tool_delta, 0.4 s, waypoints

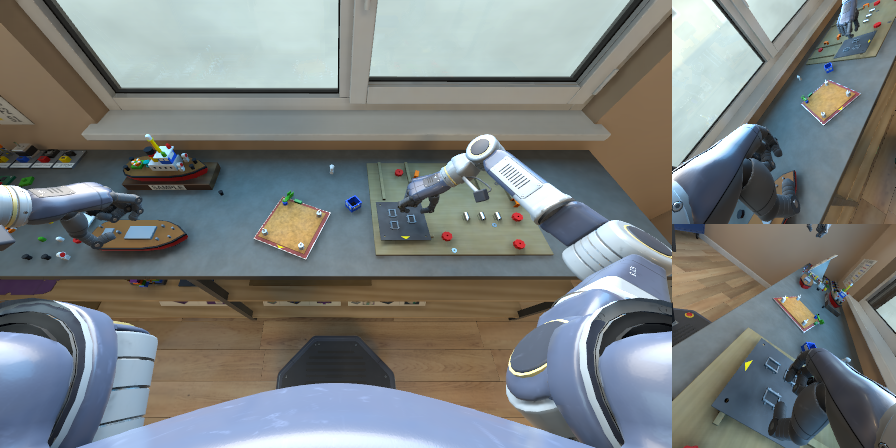R 236 578 410, -2 100 -6, -100 -2 0, 18, tips 17 24 106, 17 70 108, 6 44 75, -10 40 66, -21 39 60. L -419 398 242, 1 100 0, -48 0 -88, 21, tips 17 -22 107, 17 -72 108, 6 -43 74, -10 -40 66, -21 -39 60. Base. Head 0 57. Camera 630, 0 84 54, 100 0 0

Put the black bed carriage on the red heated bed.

R498496538500501499501t500500500i500500500m500500500r499500500l500501500 L500500500500500500501t500500500i500500500m500500501r500500500l500501499 B500500500
